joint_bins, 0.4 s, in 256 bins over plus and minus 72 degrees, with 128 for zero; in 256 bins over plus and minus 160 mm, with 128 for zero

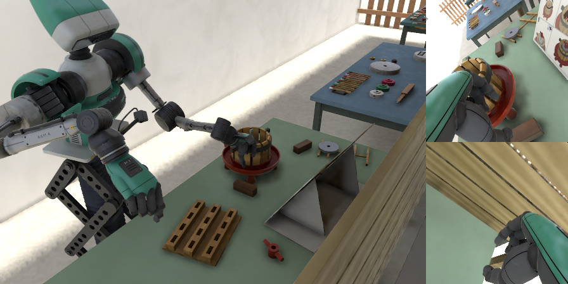R joints 121 85 -101 103 73 -76 38, 486 -459 1160, 0 0 -100, 94 -34 0, 23, tips 15 20 124, 15 73 125, 6 43 74, -10 40 66, -22 39 60. L joints 39 -1 -33 77 -28 -110 91, 559 142 922, 12 10 -99, -31 -94 -13, 32, tips 15 -14 124, 15 -79 125, 6 -43 74, -10 -40 66, -22 -39 59. Torso joints 323. Base. Camera 833 -978 1695, -30 80 -52, 94 33 -3

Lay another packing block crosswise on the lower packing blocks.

128 128 128 128 128 128 128 60 128 128 128 128 128 128 128 128 128 128 128 128 128 128 128 120 127 128 114 126 144 140 86 128 128 128 128 128 128 128 128 128 128 128 128 128 128 128 128 128 128 128
